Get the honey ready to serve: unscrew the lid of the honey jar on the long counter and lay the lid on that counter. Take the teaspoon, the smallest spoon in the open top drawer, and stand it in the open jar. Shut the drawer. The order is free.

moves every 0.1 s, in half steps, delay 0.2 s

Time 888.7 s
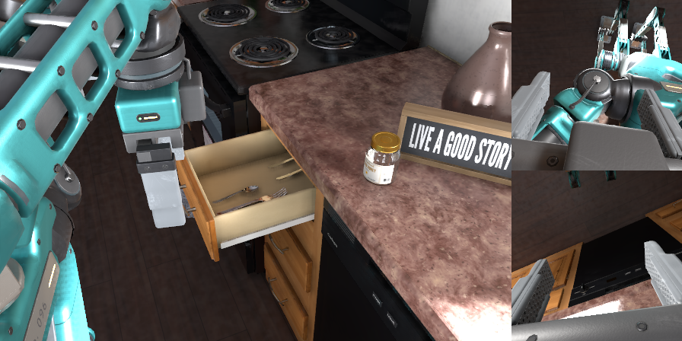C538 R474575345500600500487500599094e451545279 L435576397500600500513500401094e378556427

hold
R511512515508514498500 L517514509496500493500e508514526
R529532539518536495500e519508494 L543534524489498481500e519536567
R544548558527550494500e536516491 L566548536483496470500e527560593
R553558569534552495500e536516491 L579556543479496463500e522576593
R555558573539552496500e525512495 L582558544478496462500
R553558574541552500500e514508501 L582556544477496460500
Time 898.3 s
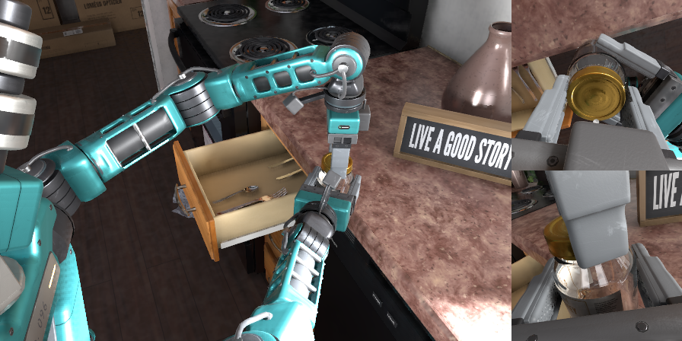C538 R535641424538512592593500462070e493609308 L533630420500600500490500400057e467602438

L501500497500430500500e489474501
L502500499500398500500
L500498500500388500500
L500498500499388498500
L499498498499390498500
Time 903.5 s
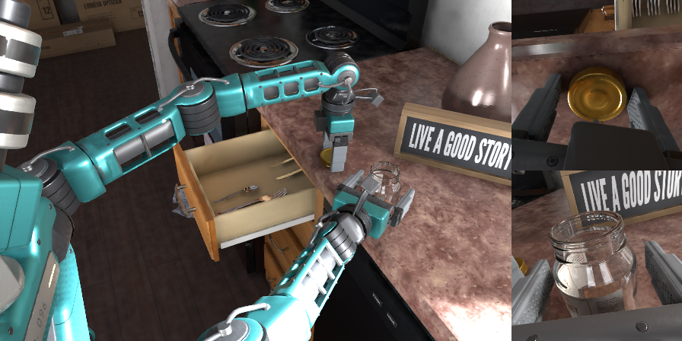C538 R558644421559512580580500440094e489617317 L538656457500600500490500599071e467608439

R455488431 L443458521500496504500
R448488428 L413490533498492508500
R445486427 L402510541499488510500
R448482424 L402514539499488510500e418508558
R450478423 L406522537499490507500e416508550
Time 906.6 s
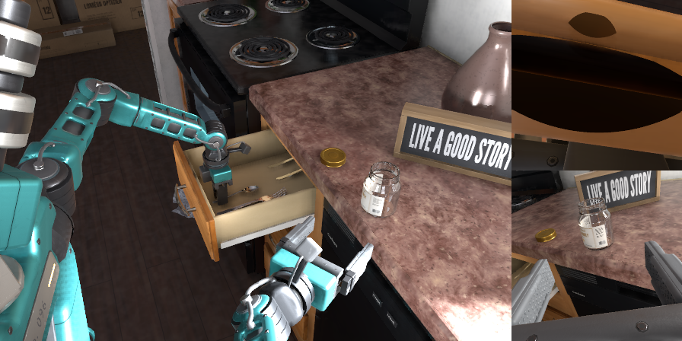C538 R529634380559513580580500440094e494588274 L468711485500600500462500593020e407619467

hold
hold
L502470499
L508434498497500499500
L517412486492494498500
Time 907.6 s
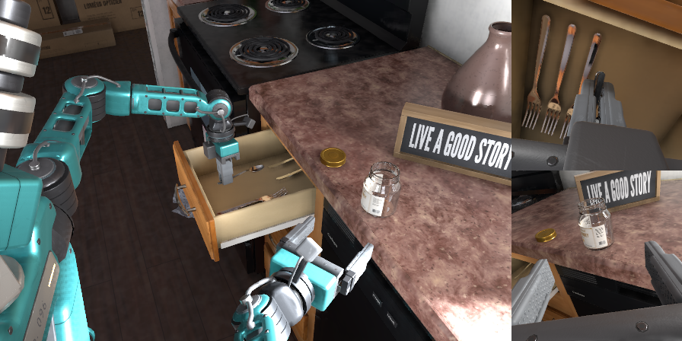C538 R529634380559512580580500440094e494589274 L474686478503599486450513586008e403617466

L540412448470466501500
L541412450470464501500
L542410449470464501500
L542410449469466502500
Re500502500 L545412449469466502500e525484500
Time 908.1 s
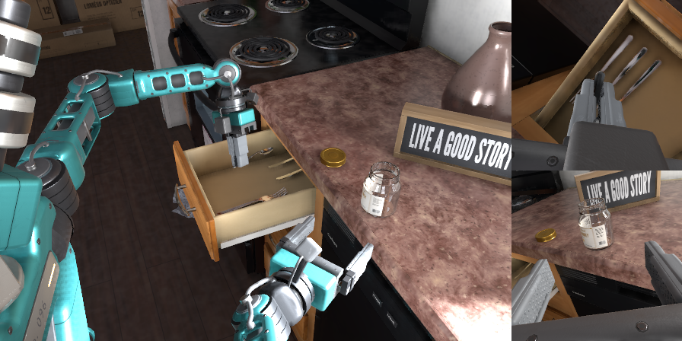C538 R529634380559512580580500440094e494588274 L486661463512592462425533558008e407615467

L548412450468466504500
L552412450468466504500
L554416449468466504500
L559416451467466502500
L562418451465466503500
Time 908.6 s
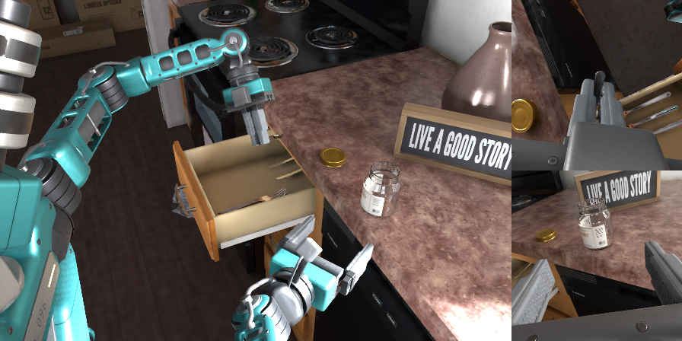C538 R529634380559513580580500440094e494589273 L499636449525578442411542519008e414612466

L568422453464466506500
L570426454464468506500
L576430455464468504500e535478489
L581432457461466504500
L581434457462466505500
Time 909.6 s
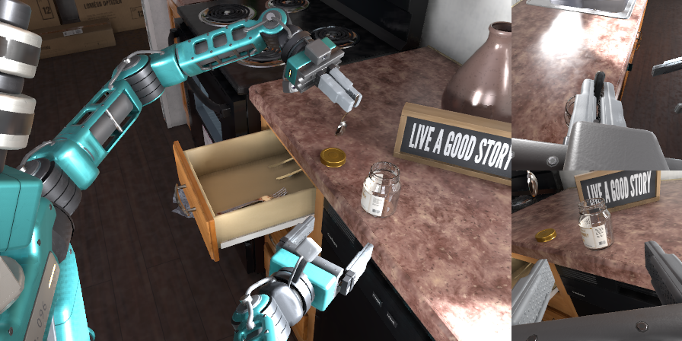C538 R529634380559512580580500440094e494589273 L541599423562533428422515440008e436604460

L567516469477480497500
L546514479485486497500
L522508490
hold
L500502500
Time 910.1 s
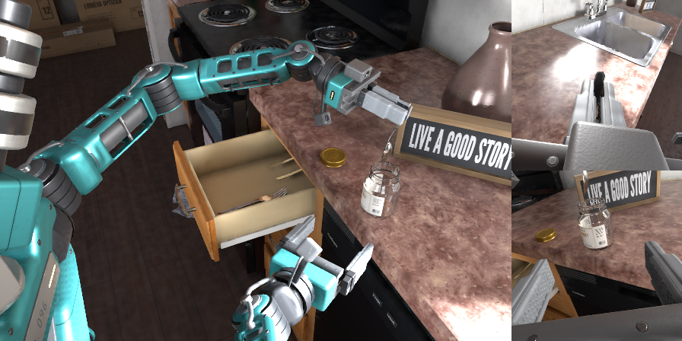C538 R529634380559513580580500440094e494589273 L559600414574516435434500425008e446607456

L500502500500500500500
L500506500
L498526501
L497550502
L498566501501500502500
L500572500502500503500
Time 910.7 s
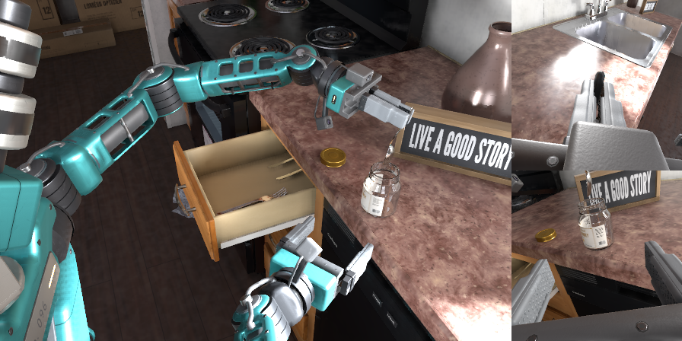C538 R529634380559512580580500440094e494589273 L559603414574516435434500425008e447608456

L502572499504500503500
L502566499505500504500
L502552499
L499534498502500503500
L500518500
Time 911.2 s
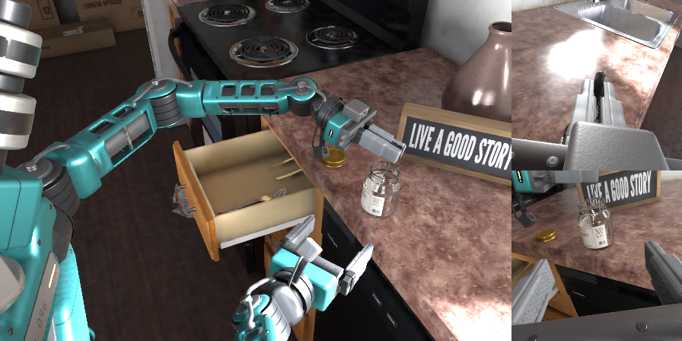C538 R529634380559513580580500440094e494589273 L560622414574519436434500425008e446616457

L500510500500500500524
L502506499500500500500
hold
L500500500
hold
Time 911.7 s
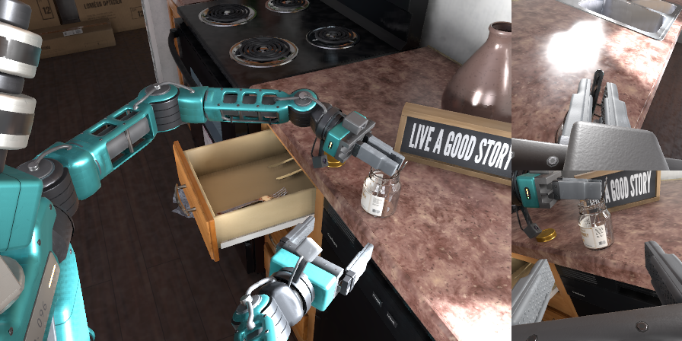C538 R529634380559512580580500440094e494589273 L560627414574521436434500425018e446618457

hold
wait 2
L490468506502500499500
L474438515504502500500
L439448518516510500500
L410480519531518501500
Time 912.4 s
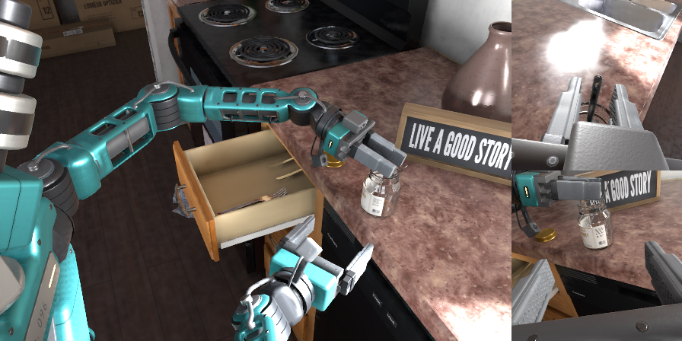C538 R529635380559513580580500440094e494589273 L559625414574521436434500424032e445616457

L396512519538520502500
L395534518541524500500
L401554516548530491500
L407568518556536482500
L410574519559540478500
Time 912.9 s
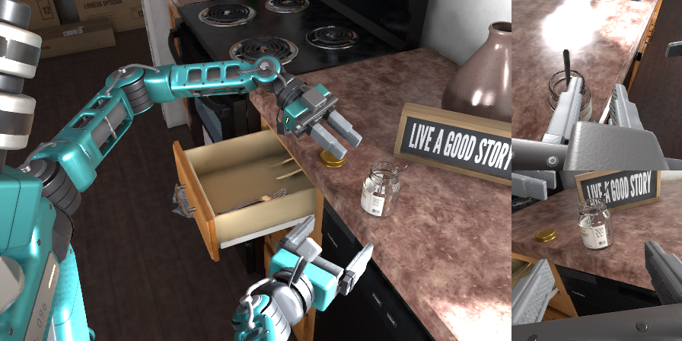C538 R529634380559512580580500440094e494589273 L536621420564539434424520438032e428611464

L410572519558542477468
L406570521554544479500
L405562523551542481500
L406558525549542482500
L405554526548542482500
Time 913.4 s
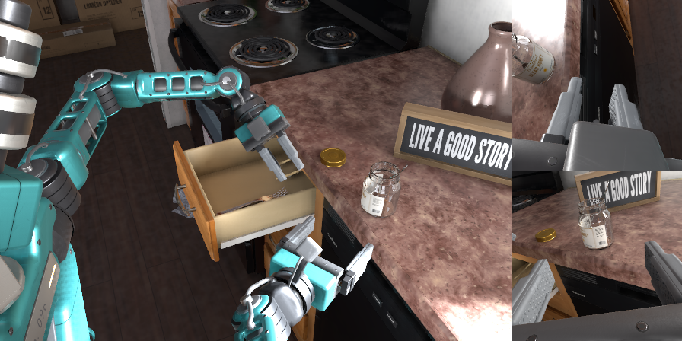C538 R529634380559512580580500440094e494589273 L510640425551562440418557490027e409615467

L403550527546544483500e419514483
L401546528543544483500e417518478
L399544529541544484500e413516471
L400542531541544486500e411516465
L402542530539546487500e417514459
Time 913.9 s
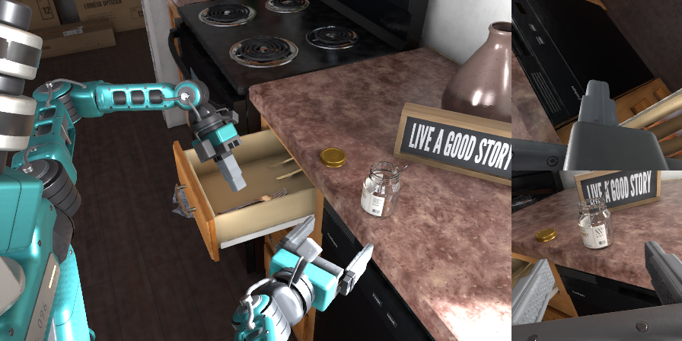C538 R529635380559513580580500440094e494589273 L483655433542578454438562548000e386618463

L404546529540548489500e416512453
L412560531542548490500e429512451
L432574529542550490500
L464590525542550493500
L492598518538546495500e508496507
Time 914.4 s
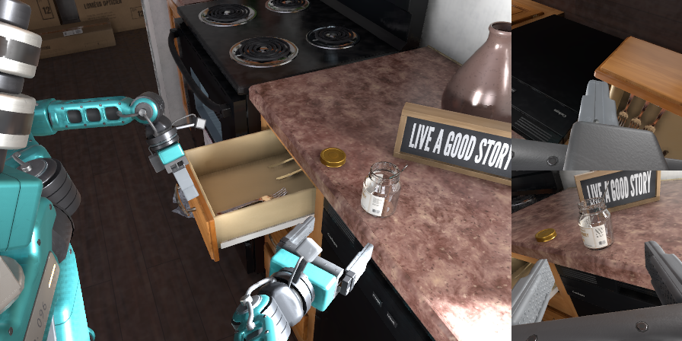C538 R529634380559512580580500440094e494589273 L456669441535589470475540588000e363623451

L510586513530532497500e524502519
L512566509520516498500
L507536505509506500500
hold
hold
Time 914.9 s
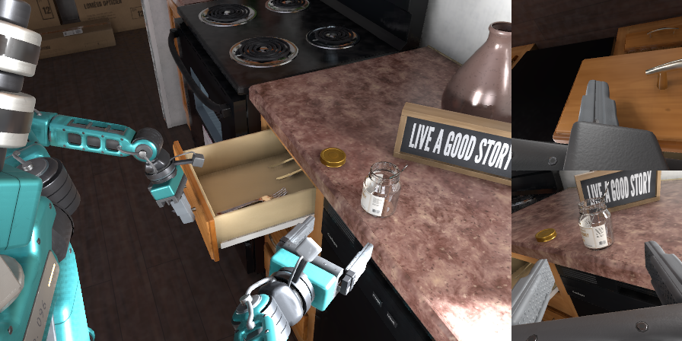C538 R528634380559513580580500440094e494589273 L453692446532594487510511599000e364622452

hold
L518502508505502497500
L542504518511506491500
L563504527515512487500
L581506535520514482500e556508530
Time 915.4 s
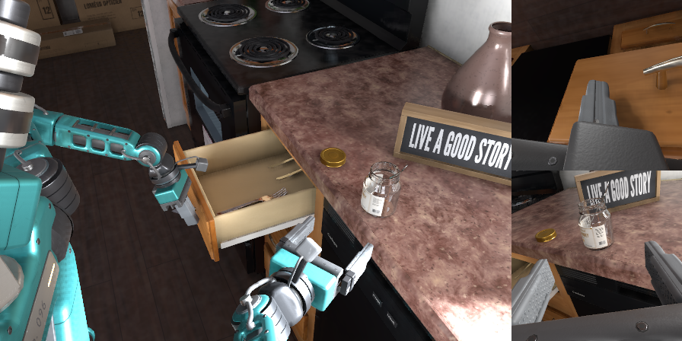C538 R529634380559512580580500440094e494589273 L456694447533594490512507599000e366621453

L593506539523516480500
L596506540525516479500
L596506540524516477500
L593506539524516477500
L592504538525516479500
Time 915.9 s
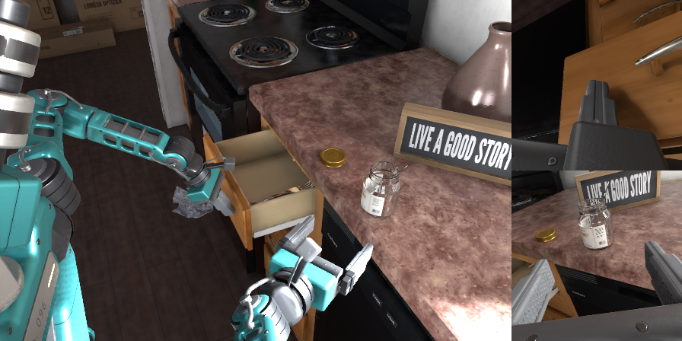C538 R528634380559512580580500440094e494589273 L479695457549587503525483595000e382621462

L592504538523518480500
L591504536523516480500
L586504534523514480500
L574504530520514482500
Re500500500 L561502523515512487500e547512499
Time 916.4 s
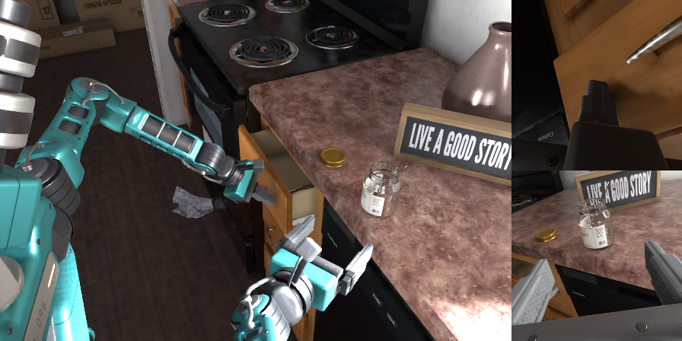C538 R528634380559512580580500440094e494589273 L505696467567574512534456583000e403618466

L547502517511506491500
L532500512508504493500
L517498509
L502500503502500499500
L500500500
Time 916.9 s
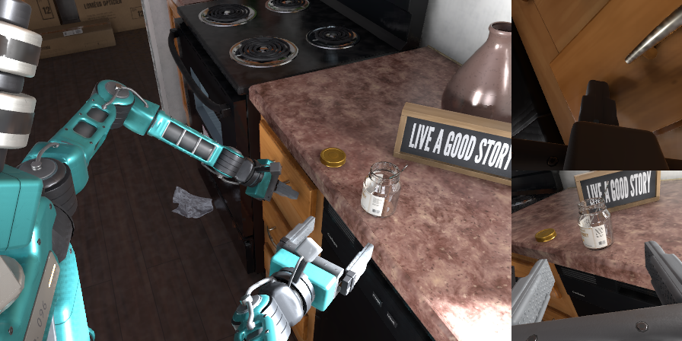C538 R529634380559513580580500440094e494589273 L519697472575565514535444575000e416620466

hold
L496498500
L475490491
L453480481500500500540
L435474474500500500540
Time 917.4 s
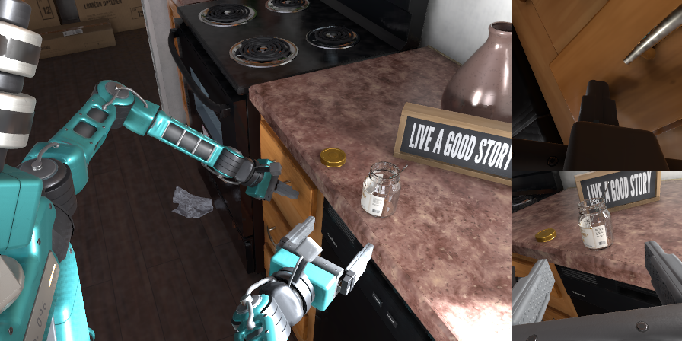C538 R529634380559513580580500440094e494589273 L518697472575565514535443574000e416620466

L429472471500500500540
L431474470500500500540
L437476473500500500540
L450482480500500500540
L465488487500502500540
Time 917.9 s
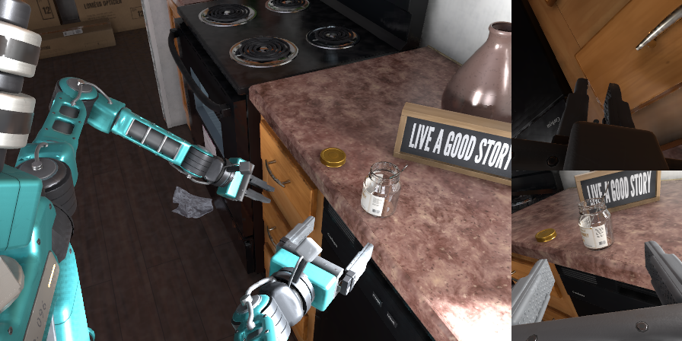C538 R529634380559512580580500440094e494589273 L500689465575565514535443574024e397618466

L484494493500502500540
L495498496500500500540
L500500500500500500538
hold
hold
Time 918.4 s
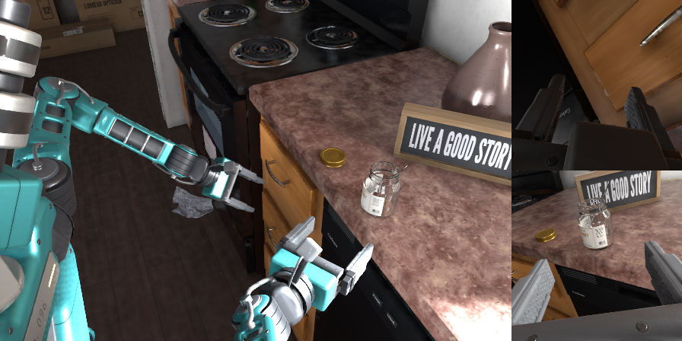C538 R529634380559512580580500440094e494589273 L493687462575565514535443574069e388616464

hold
hold
hold
hold
hold
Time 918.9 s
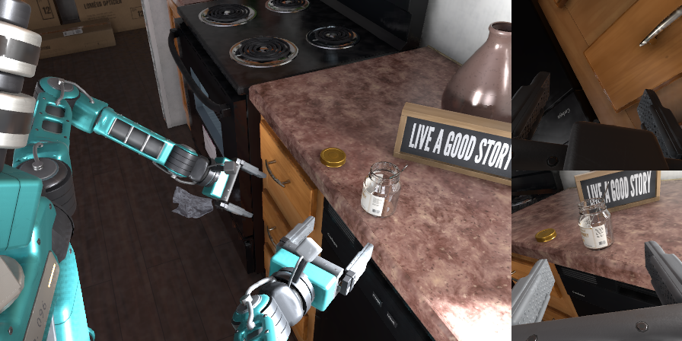C538 R529634380559512580580500440094e494589273 L493687462575565514535443574094e388616464

hold
hold
hold
hold
hold
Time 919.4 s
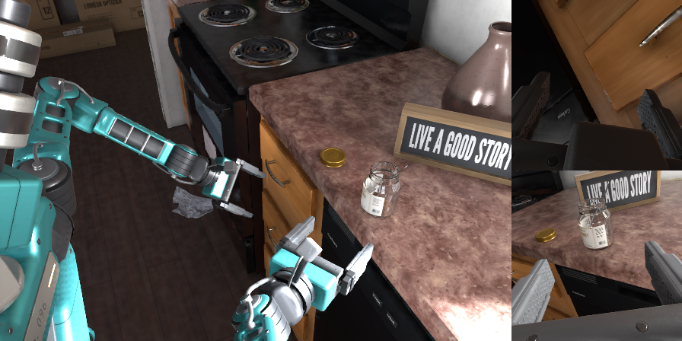C538 R529634380559512580580500440094e494589273 L493687462575565514535443574094e388616464

done
